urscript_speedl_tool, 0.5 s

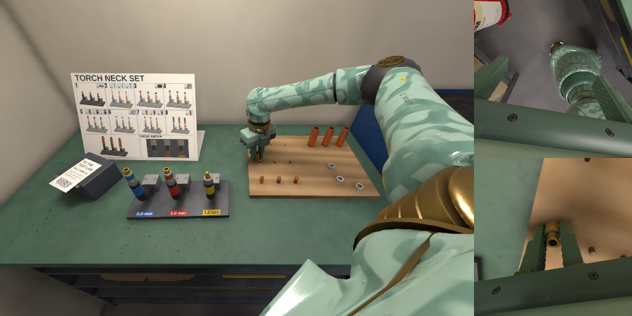R 71 477 506, 2 100 0, 87 -2 50, 19. L -409 214 -46, 0 100 0, 77 0 64, 110. Base. Head -40 44. Camera 513, 0 69 72, 100 0 0

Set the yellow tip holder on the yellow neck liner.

speedl(in_tool([-0.009, -0.016, -0.097, 0.00, 0.00, -0.23]), a=5) # right
rq_move(255) # right
speedl(in_tool([0.000, 0.000, 0.000, 0.00, 0.00, 0.00]), a=5) # left
rq_move(0) # left
set_base([0.000, 0.000, 0.000])
set_head([0.00, 0.00])
